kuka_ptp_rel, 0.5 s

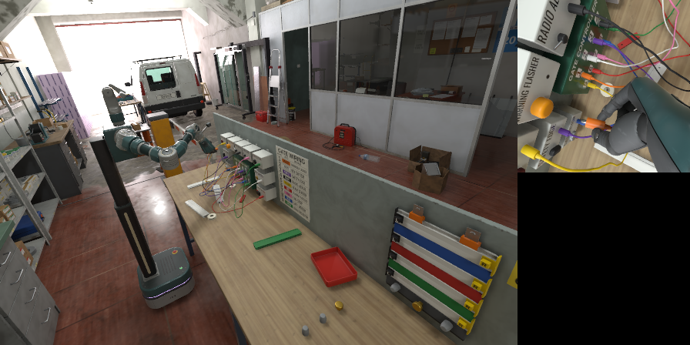R joints 63 60 -59 115 59 -81 157, 576 -192 1173, 54 59 -60, 10 -75 -66, 3, tips 15 34 124, 16 59 126, 7 45 64, -10 43 57, -22 42 52. Torso joints 867. Base. Camera 80 -1814 1763, 40 80 -44, 86 -49 -11

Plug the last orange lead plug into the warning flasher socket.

PTP_REL {A1 2.39, A2 -3.91, A3 -0.26, A4 -14.88, A5 3.13, A6 3.23, A7 -4.16}
GRIP(0.0)
SET_thumb({thumb_x -1.0, thumb_y -3.8, thumb_z 1.9})
SET_index({index_x -1.1, index_y 3.2, index_z 1.1})
SET_middle({middle_x 0.0, middle_y 0.1, middle_z 1.4})
SET_ring({ring_x 0.6, ring_y -0.6, ring_z 1.2})
SET_little({little_x 0.7, little_y 0.0, little_z 1.3})
